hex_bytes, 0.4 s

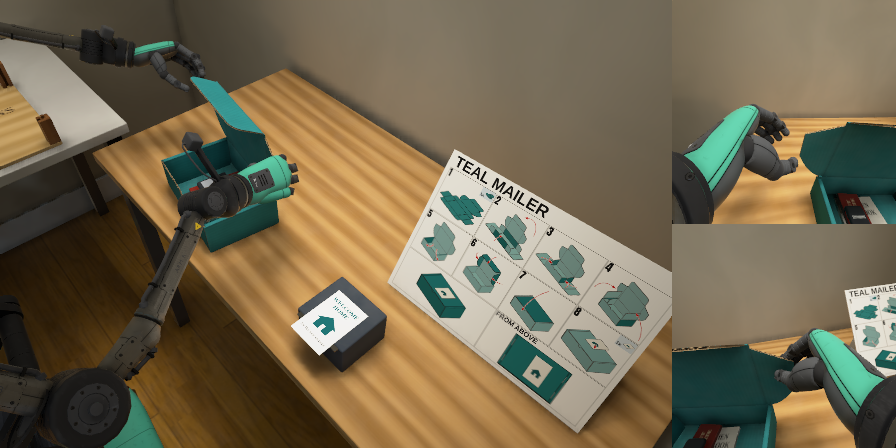R -117 657 766, 1 64 77, 93 -30 23, 0, tips 15 40 125, 21 54 126, 4 53 125, -13 53 121, -28 50 109. L -336 649 1080, 70 64 -33, -61 29 -74, 37, tips 15 -21 124, 21 -72 126, 4 -72 125, -12 -73 121, -27 -75 109. Base. Camera 848, 0 73 69, 100 0 0

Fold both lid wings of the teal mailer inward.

800800800800800800FFF8008008008008008008008008008008008008008008007A374A8187F980880B9E7800800800800800800800800800800800800800800800800800800
